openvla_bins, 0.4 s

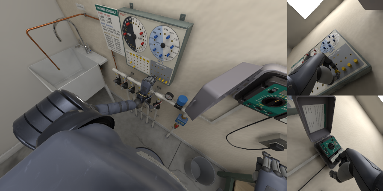R 447 234 364, 65 -38 66, -5 -89 -46, 11, tips 15 28 125, 16 64 125, 6 44 75, -10 40 66, -21 39 60. L 85 -122 698, 60 -66 46, 0 57 82, 0, tips 15 -36 124, 16 -58 126, 6 -44 70, -10 -40 62, -21 -40 56. Base. Head 36 55. Camera 1516, 0 -57 -82

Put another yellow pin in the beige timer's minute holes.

128 128 128 128 128 128 28 128 128 128 128 128 128 128 128 128 128 128 128 128 128 128 96 136 117 128 128 128 0 128 128 128 128 128 128 128 128 125 128 127 126 128 128 126 128 128 128 128 128
